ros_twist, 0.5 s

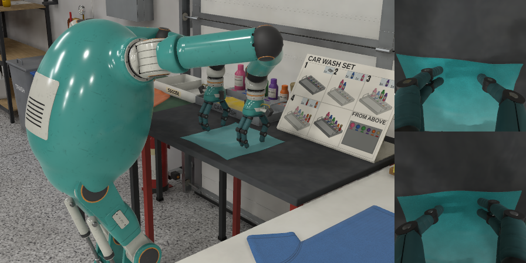R 399 -300 831, -3 0 -100, -100 1 3, 63, tips 0 -40 145, 12 40 146, -12 39 147. L 401 -92 832, -2 0 -100, 100 0 -2, 63, tips 0 41 146, 12 -40 147, -12 -39 147. Base. Camera -768 -1503 1468, 57 74 -34, 79 -61 -1

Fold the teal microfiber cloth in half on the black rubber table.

right_twist: {linear: {x: 0.001, y: 0.000, z: -0.034}, angular: {x: 0.00, y: 0.00, z: 0.00}}
right_gripper: {position: 0.063}
right_thumb: {thumb_x: 0.000, thumb_y: 0.000, thumb_z: 0.000}
right_index: {index_x: 0.000, index_y: 0.000, index_z: 0.000}
right_middle: {middle_x: 0.000, middle_y: 0.000, middle_z: 0.000}
left_twist: {linear: {x: 0.000, y: 0.000, z: -0.033}, angular: {x: 0.00, y: 0.00, z: 0.00}}
left_gripper: {position: 0.063}
left_thumb: {thumb_x: 0.000, thumb_y: 0.000, thumb_z: 0.000}
left_index: {index_x: 0.000, index_y: 0.000, index_z: 0.000}
left_middle: {middle_x: 0.000, middle_y: 0.000, middle_z: 0.000}
cmd_vel: {linear: {x: 0.000, y: 0.000}, angular: {z: 0.000}}
